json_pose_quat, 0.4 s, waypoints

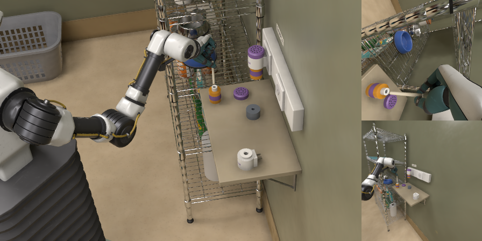R 666 -240 170, 43 -41 -81, 71 70 3, 0, tips 15 35 125, 16 53 126, 6 44 68, -10 41 60, -22 41 55. Base. Camera -526 -1239 1457, 50 50 -70, 63 -77 -9
{"arm": {"position": [0.666, -0.240, 0.170], "rotation": [0.292, 0.372, 0.874, -0.109], "gripper": 0.000, "thumb": [0.015, 0.035, 0.125], "index": [0.016, 0.053, 0.126], "middle": [0.006, 0.044, 0.068], "ring": [-0.010, 0.041, 0.060], "little": [-0.022, 0.041, 0.055]}, "base": [0.000, 0.000, 0.000]}

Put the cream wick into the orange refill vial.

{"arm": {"position": [0.667, -0.241, 0.154], "rotation": [0.303, 0.377, 0.870, -0.091], "thumb": [0.016, 0.041, 0.123], "index": [0.018, 0.048, 0.124], "ring": [-0.010, 0.041, 0.059], "little": [-0.021, 0.041, 0.055]}}
